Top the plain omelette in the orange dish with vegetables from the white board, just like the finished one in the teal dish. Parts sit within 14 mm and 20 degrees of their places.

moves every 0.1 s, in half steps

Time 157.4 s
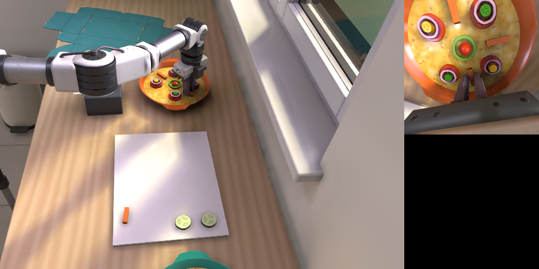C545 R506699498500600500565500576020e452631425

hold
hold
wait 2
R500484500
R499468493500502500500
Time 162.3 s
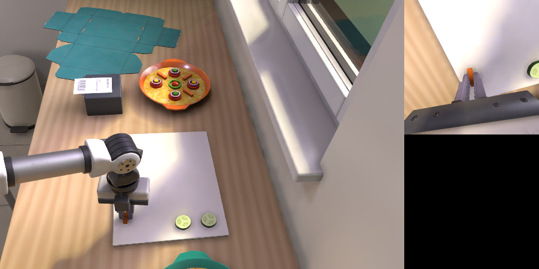C545 R473702378500600500600500503011e391625343

R500484500500500500496
R500466506500502500497
R503446528500508500500
R506438557500514500500
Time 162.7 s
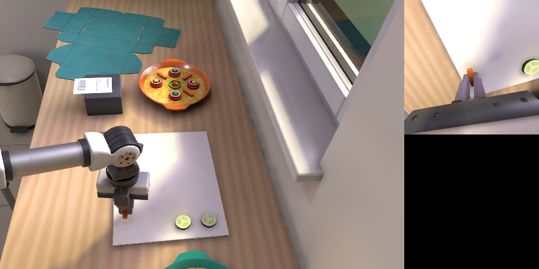C545 R473696380500600500600500501010e391622343

R511448589500518500500
R512468607499520501500
R512488616500520500500
R514496617500520500500
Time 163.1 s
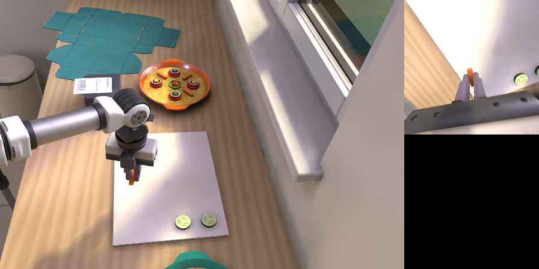C545 R475688400500600500599500488010e402616349

R512500619500520500500
R512500619500520500500
R512500616500522500500
R512500616500522500500
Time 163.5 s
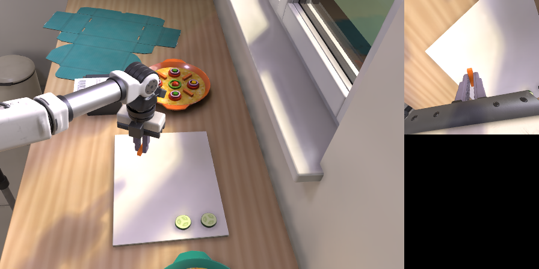C545 R477688424500600500596500473010e417615358

R514500617500520500500
R514500617501520499500
R512498619501520499500e567506574
R512498619500520497500
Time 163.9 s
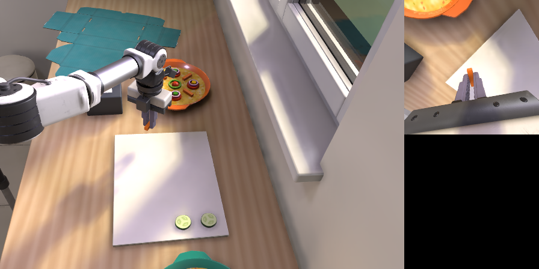C545 R480688448499600500591501459010e431615373

R512500619499520499500
R512500616500520500500
R512500616501520499500
R512500616501520499500
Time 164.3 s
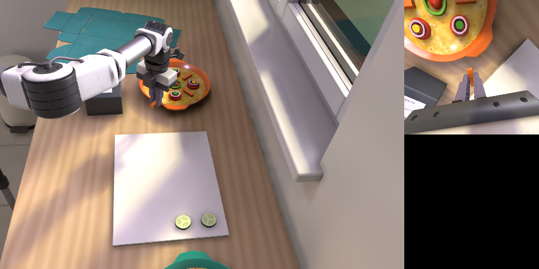C545 R482688472500600500585500447010e443615392

R512502616501520499500
R512504607500518500500
R508506581500514500500
R505506552501508499500
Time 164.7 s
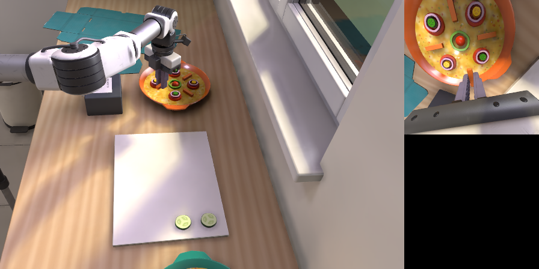C545 R484689493499600499577500437010e449617411

R502504524501504499500
R501502507
hold
hold
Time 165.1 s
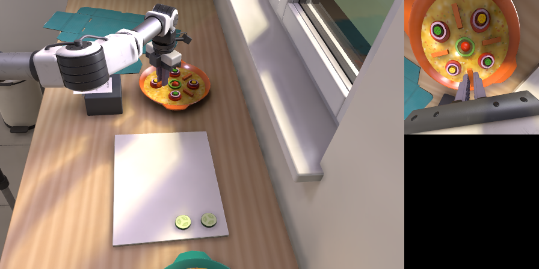C545 R484690496500600500576500435010e450618413

R500516500
R499532501
R499542501
R501540501
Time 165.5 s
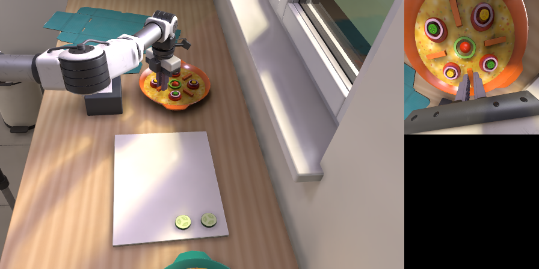C545 R484696496500600500576500435010e450620414

R500530500
R500520500500500500508
hold
hold
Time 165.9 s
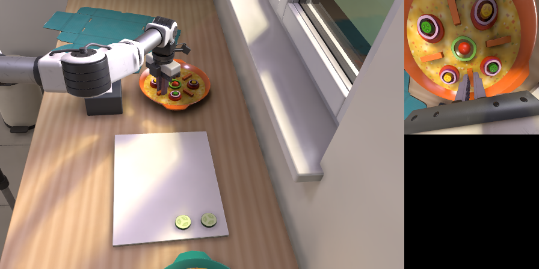C545 R484699496500600500576500435014e451622414

hold
hold
hold
R500484500
R500464500
